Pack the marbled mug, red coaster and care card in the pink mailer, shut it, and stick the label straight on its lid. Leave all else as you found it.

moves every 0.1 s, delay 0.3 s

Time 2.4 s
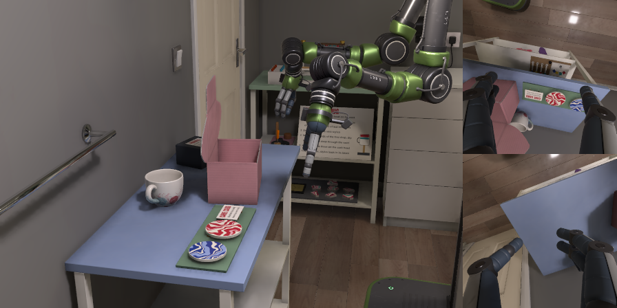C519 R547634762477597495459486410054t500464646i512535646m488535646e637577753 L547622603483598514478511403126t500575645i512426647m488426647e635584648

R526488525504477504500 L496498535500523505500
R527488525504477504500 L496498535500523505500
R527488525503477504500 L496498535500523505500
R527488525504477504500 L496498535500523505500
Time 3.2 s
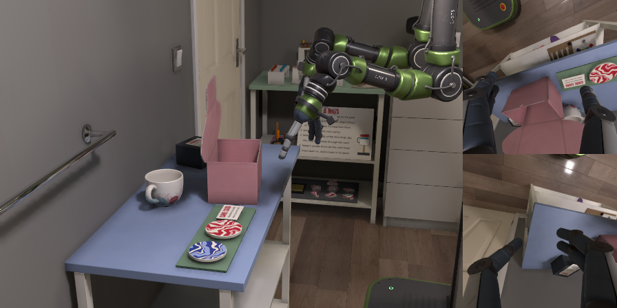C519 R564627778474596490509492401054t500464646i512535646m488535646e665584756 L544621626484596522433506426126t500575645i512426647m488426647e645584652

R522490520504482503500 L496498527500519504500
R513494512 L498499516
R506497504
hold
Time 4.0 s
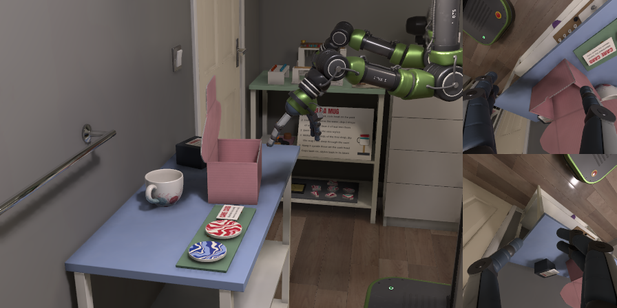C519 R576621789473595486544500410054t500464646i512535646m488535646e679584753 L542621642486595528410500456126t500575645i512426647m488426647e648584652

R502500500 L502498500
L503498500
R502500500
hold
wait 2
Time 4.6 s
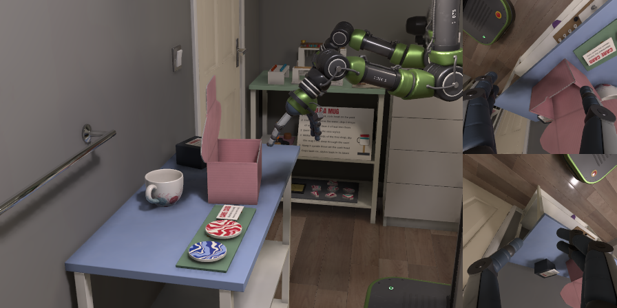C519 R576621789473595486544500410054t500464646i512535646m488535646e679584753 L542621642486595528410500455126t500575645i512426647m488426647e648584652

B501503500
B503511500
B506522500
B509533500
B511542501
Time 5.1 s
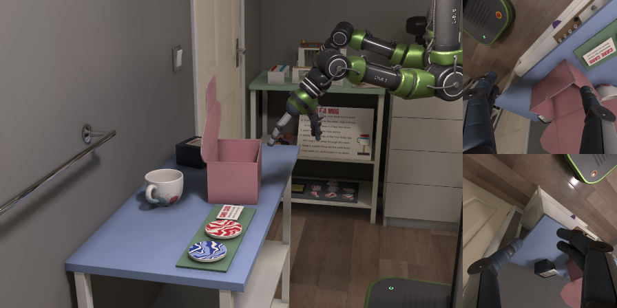C519 R576621789473595486544500410054t500464646i512535646m488535646e679584753 L542621642486595528410500455126t500575645i512426647m488426647e648584652

B513551501
B515557501
R501499499 B517561500
B517563501
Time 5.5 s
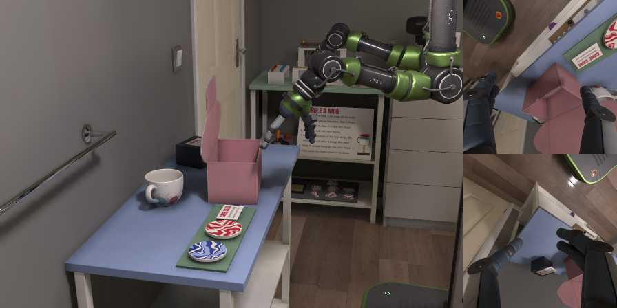C519 R569621779472595486544500410054t500464646i512535646m488535646e672584742 L535620631486595527411500455126t500575645i512426647m488426647e641584641

B517564501
B517563501
B516560500
B515554500
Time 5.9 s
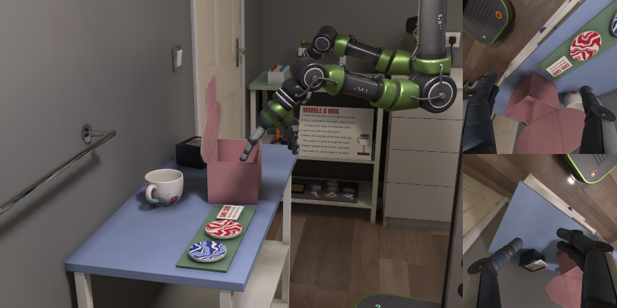C519 R556621759473595486544500410054t500464646i512535646m488535646e657584720 L522621612486595528411500455126t500575645i512426647m488426647e627584620

B513547501
B510538501
B507528500
B504517500
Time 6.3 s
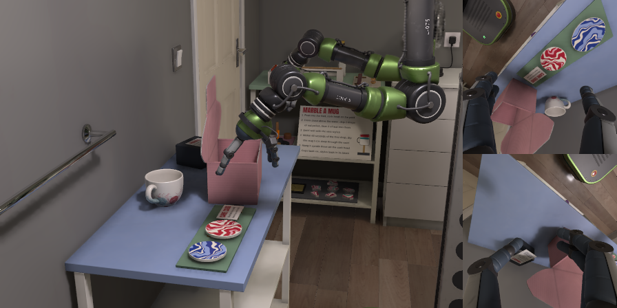C519 R539621733473595486545500410054t500464646i512535646m488535646e643584699 L506621586486595528411500455126t500575645i512426647m488426647e612584598

hold
hold
hold
hold
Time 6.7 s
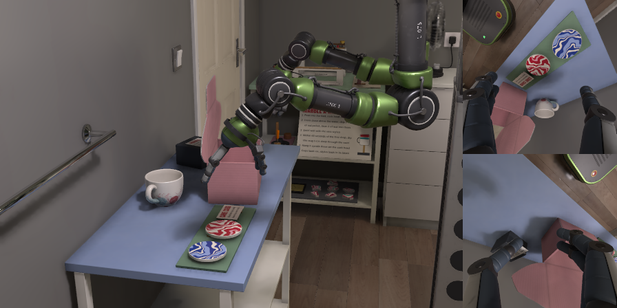C519 R532621723473595486545500411054t500464646i512535646m488535646e636584687 L499621575486595528411500455126t500575645i512426647m488426647e606584587

hold
L499501498
hold
hold
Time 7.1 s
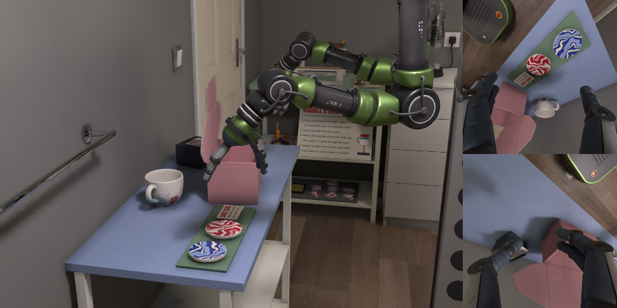C519 R533621723473595486545500411054t500464646i512535646m488535646e636584687 L499620576486595527411500455126t500575645i512426647m488426647e605584587

hold
L501501503499500500500
L496514512495499497500
L491529522491498494500
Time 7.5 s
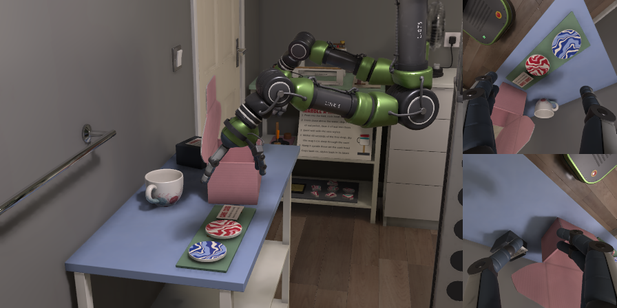C519 R532621722473595486545500411054t500464646i512535646m488535646e635584687 L499621575486595528411500455126t500575645i512426647m488426647e605584587

L488540530488496493500
L487544532487496493500
L488546532487496493500
L489547530487497493500
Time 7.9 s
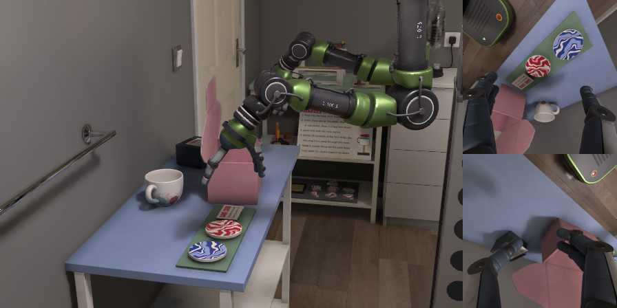C519 R532621723473595486545500411054t500464646i512535646m488535646e635584687 L498625578489597523411501454126t500575645i512426647m488426647e604584586

L491550525489497495500
L494550519492498496500
L497544511
L499534505
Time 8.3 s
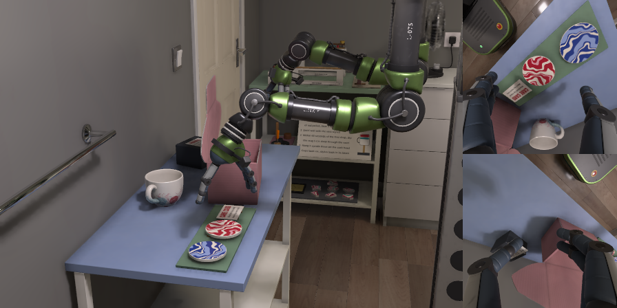C519 R532621723473595486545500411054t500464646i512535646m488535646e635584687 L493641589497600508413501450126t500575645i512426647m488426647e597585584

L501521501
hold
hold
hold
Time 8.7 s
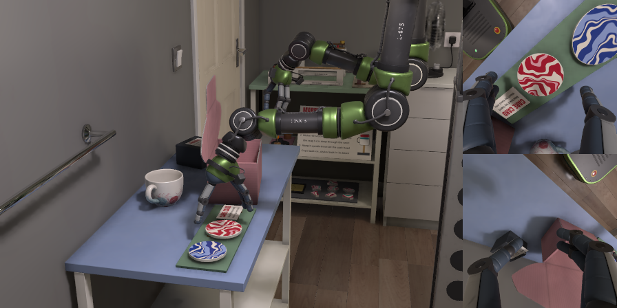C519 R532621723473595486545500411054t500464646i512535646m488535646e635584687 L492656594500600500414500448126t500575645i512426647m488426647e590584585

hold
hold
hold
L500500499
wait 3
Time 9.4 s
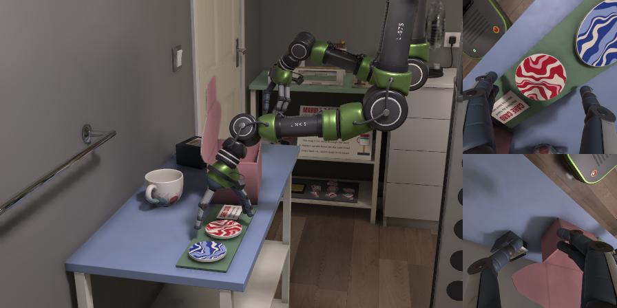C519 R532621723473595486545500411054t500464646i512535646m488535646e635584687 L492659594500600500414500448126t500575645i512426647m488426647e590584586

L500507500499500500500t500496500i500504500m500504500
L500515499t500488500i500512500m500512500
L500519499t500488500i500512500m500512500
L501517500t500489500i500511500m500511500
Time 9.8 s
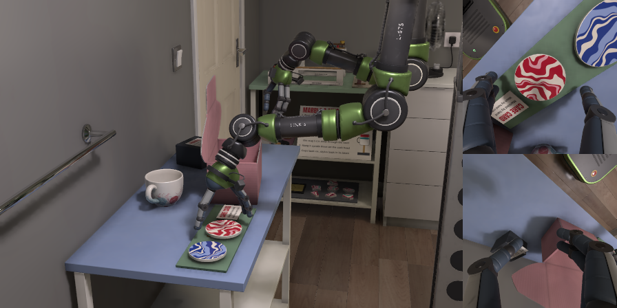C519 R532621723473595486545500411054t500464646i512535646m488535646e635584687 L492659593500600500414500448126t500575645i512426647m488426647e589584586

L501511500t500489500i500511500m500511500
Lt500489500i500511500m500511500
Lt500499500i500500499m500500499
Lt500497500i500502500m500501500
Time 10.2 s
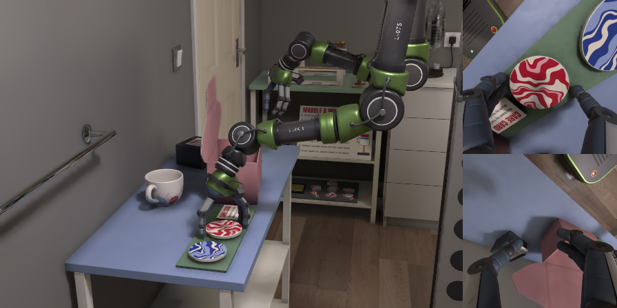C519 R532621723473595486545500411054t500464646i512535646m488535646e635584687 L491665593500600500414500448103t500561646i512441647m488441647e588584586

Lt500492501i500505501m500505501
Lt500489501i500508501m500508501
hold
L501498500t500488500i500508500m500508500
L501493500
L501485500
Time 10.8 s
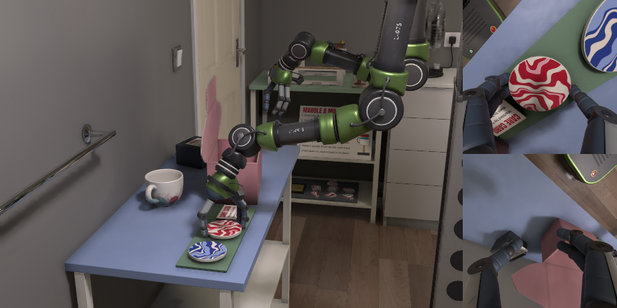C519 R532621723473595486545500411054t500464646i512535646m488535646e635584687 L491666593500600500414500448090t500554646i512447647m488448647e587584586

L501472502i500509500
L502460506
L505451518500499500500
L508449532
L511452545500498500500
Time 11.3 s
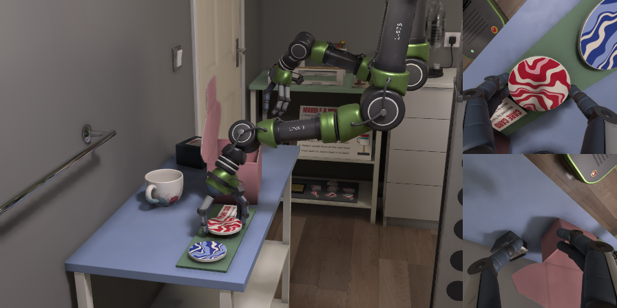C519 R532621723473595486545500411054t500464646i512535646m488535646e635584687 L491663593500600500414500448089t500553646i512447647m488447647e589584586

L512457553
L513463557
L512467560500498499500
L512471562
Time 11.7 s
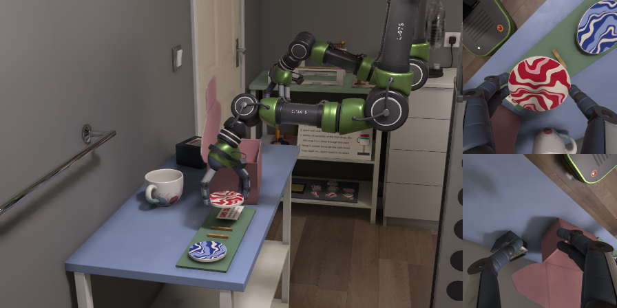C519 R532621723473595486545500411054t500464646i512535646m488535646e635584687 L493646602500600499415499447089t500553646i512447647m488447647e591584586

L512475564501498499500
L511479565501498500500
L510482566
L509485567
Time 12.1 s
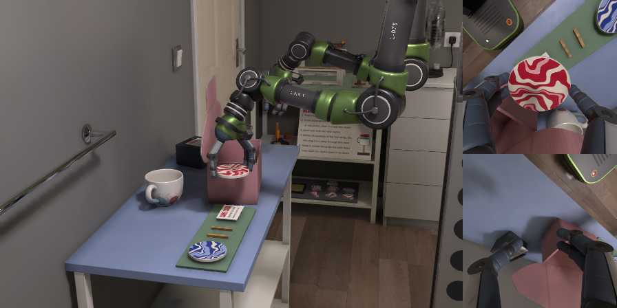C519 R532621723473595486545500411054t500464646i512535646m488535646e635584687 L497635619500600499416499446089t500553646i512447647m488447647e587584589

L507488568500499500500
L504492568
L500496566
L495506552
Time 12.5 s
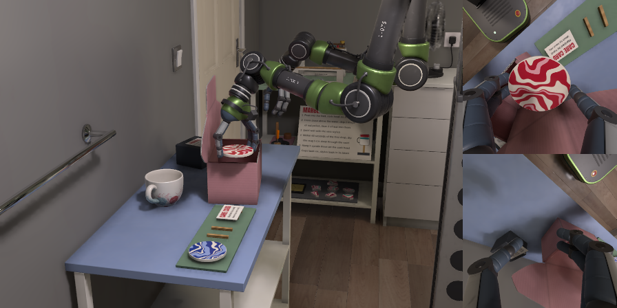C519 R532621723473595486545500411054t500464646i512535646m488535646e635584687 L501628644500600499417499444089t500553646i512447647m488447647e580582598

L491514535501501500500
L493513517
L496507506501501500500
hold
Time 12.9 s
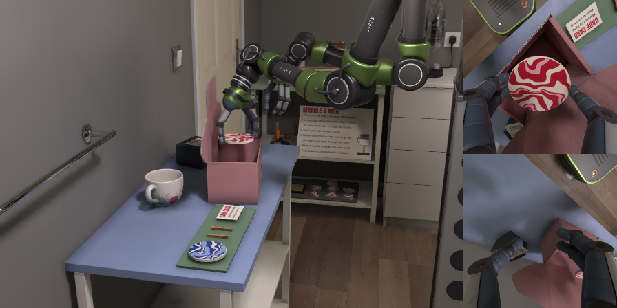C519 R532621723473595486545500411054t500464646i512535646m488535646e636584687 L502627667500600499418499443089t500553646i512447647m488447647e572578611

hold
hold
hold
L500513499
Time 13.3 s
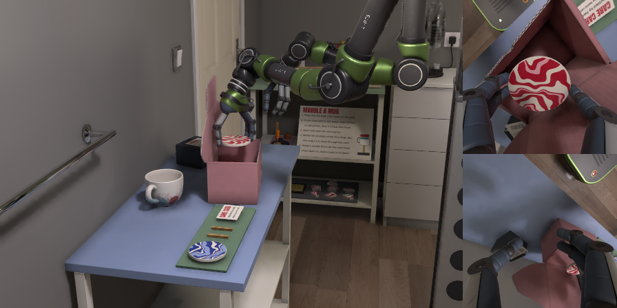C519 R532621723473595486545500411054t500464646i512535646m488535646e636584687 L500630671500600499417499444089t500553646i512447647m488447647e570576615

L500527499501500500500
L500542498
L500550498
L501554499
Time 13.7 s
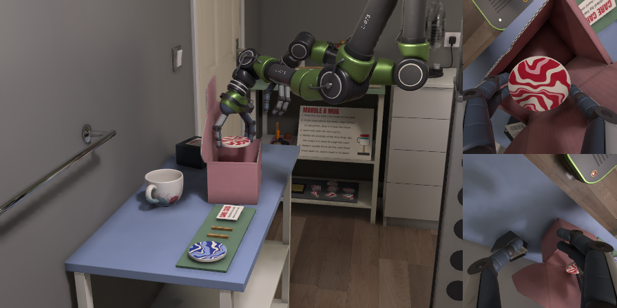C519 R532621723473595486545500411054t500464646i512535646m488535646e636584687 L500631671500600499417500444089t500553646i512447647m488447647e570576615

L501555499
L502552499
L501547499
L501536499
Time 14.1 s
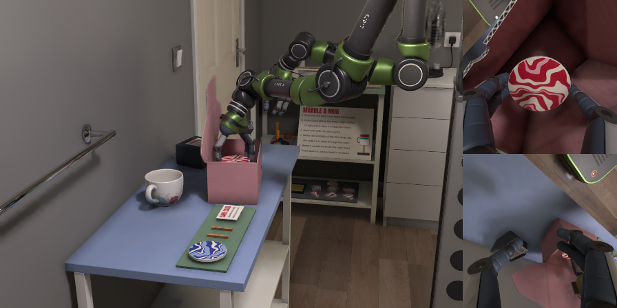C519 R532621723473595486545500411054t500464646i512535646m488535646e636584687 L499647671500600500417500444089t500553646i512447647m488447647e569575616

L501523499
L501512499
hold
hold
